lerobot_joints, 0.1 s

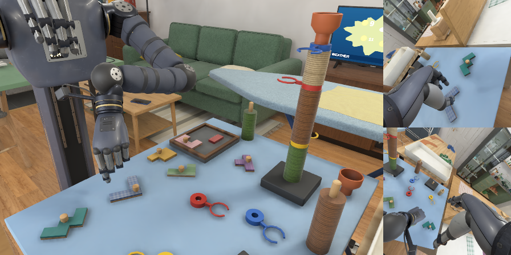R joints 114 38 -79 111 81 -96 72, 497 -110 370, 0 0 -100, 100 0 0, 96, tips 15 -12 123, 21 106 124, 4 106 125, -13 107 122, -28 104 102. L joints 59 13 -69 100 35 -81 47, 519 -67 72, -1 1 -100, -88 48 1, 17, tips 15 -25 124, 15 -69 125, 6 -44 74, -9 -40 66, -21 -39 59. Torso joints 615. Base. Camera 1050 -252 462, -69 57 -46, 63 77 1
{"right_j1.pos": 114.1, "right_j2.pos": 37.7, "right_j3.pos": -79.2, "right_j4.pos": 110.6, "right_j5.pos": 81.5, "right_j6.pos": -96.2, "right_j7.pos": 71.6, "right_grip.pos": 100, "right_thumb_x.pos": 14.9, "right_thumb_y.pos": -12.1, "right_thumb_z.pos": 123.1, "right_index_x.pos": 21.1, "right_index_y.pos": 105.7, "right_index_z.pos": 124.2, "right_middle_x.pos": 3.9, "right_middle_y.pos": 106.3, "right_middle_z.pos": 125.3, "right_ring_x.pos": -12.6, "right_ring_y.pos": 106.7, "right_ring_z.pos": 121.6, "right_little_x.pos": -28.2, "right_little_y.pos": 104.4, "right_little_z.pos": 102.2, "left_j1.pos": 58.9, "left_j2.pos": 13.5, "left_j3.pos": -69.4, "left_j4.pos": 100.1, "left_j5.pos": 34.7, "left_j6.pos": -80.9, "left_j7.pos": 46.6, "left_grip.pos": 17, "left_thumb_x.pos": 14.6, "left_thumb_y.pos": -24.7, "left_thumb_z.pos": 124.2, "left_index_x.pos": 14.9, "left_index_y.pos": -69.4, "left_index_z.pos": 125.3, "left_middle_x.pos": 6.5, "left_middle_y.pos": -43.6, "left_middle_z.pos": 73.9, "left_ring_x.pos": -9.5, "left_ring_y.pos": -40.2, "left_ring_z.pos": 65.9, "left_little_x.pos": -20.9, "left_little_y.pos": -39.0, "left_little_z.pos": 59.4, "t1.pos": 615.0, "forward.pos": 0.0, "left.pos": 0.0, "turn_left.pos": 0.0}

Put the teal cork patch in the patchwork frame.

{"right_j1.pos": 114.1, "right_j2.pos": 37.7, "right_j3.pos": -79.2, "right_j4.pos": 110.6, "right_j5.pos": 81.5, "right_j6.pos": -96.2, "right_j7.pos": 71.6, "right_grip.pos": 100, "right_thumb_x.pos": 14.9, "right_thumb_y.pos": -12.0, "right_thumb_z.pos": 123.1, "right_index_x.pos": 21.1, "right_index_y.pos": 105.6, "right_index_z.pos": 124.3, "right_middle_x.pos": 3.9, "right_middle_y.pos": 106.3, "right_middle_z.pos": 125.3, "right_ring_x.pos": -12.6, "right_ring_y.pos": 106.7, "right_ring_z.pos": 121.6, "right_little_x.pos": -28.2, "right_little_y.pos": 104.3, "right_little_z.pos": 102.2, "left_j1.pos": 60.8, "left_j2.pos": 6.5, "left_j3.pos": -70.2, "left_j4.pos": 90.1, "left_j5.pos": 38.0, "left_j6.pos": -74.4, "left_j7.pos": 37.8, "left_grip.pos": 17, "left_thumb_x.pos": 14.8, "left_thumb_y.pos": -24.7, "left_thumb_z.pos": 124.2, "left_index_x.pos": 14.8, "left_index_y.pos": -69.4, "left_index_z.pos": 125.3, "left_middle_x.pos": 6.4, "left_middle_y.pos": -43.7, "left_middle_z.pos": 74.0, "left_ring_x.pos": -9.5, "left_ring_y.pos": -40.3, "left_ring_z.pos": 65.4, "left_little_x.pos": -21.6, "left_little_y.pos": -39.1, "left_little_z.pos": 58.8, "t1.pos": 615.0, "forward.pos": 0.2, "left.pos": 0.0, "turn_left.pos": 0.0}
